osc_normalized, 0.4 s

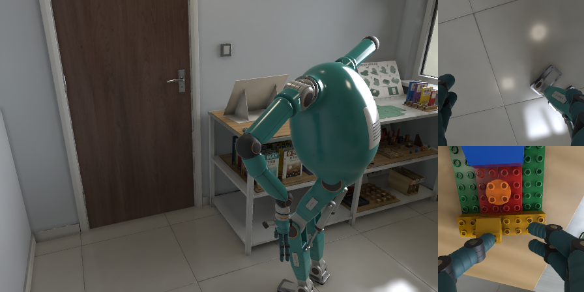R 197 -622 851, 0 0 -100, -17 -99 0, 39, tips 0 -28 145, 12 28 146, -12 29 146. L -8 396 521, 0 -1 -100, 67 -75 1, 126, tips 0 75 145, 12 -74 147, -12 -74 147. Base. Camera -528 1524 1480, 56 -74 -38, -80 -60 0

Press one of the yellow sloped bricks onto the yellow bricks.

[0.032, -0.005, -0.063, 0.000, 0.000, 0.000, 0.33, 0.000, -0.017, 0.000, 0.000, 0.000, 0.000, 0.000, 0.000, 0.000, 0.000, 0.000, 0.000, 0.000, 0.000, 0.000, -1.00, 0.000, 0.000, 0.000, 0.000, 0.000, 0.000, 0.000, 0.000, 0.000, 0.000, -0.001, -0.001]
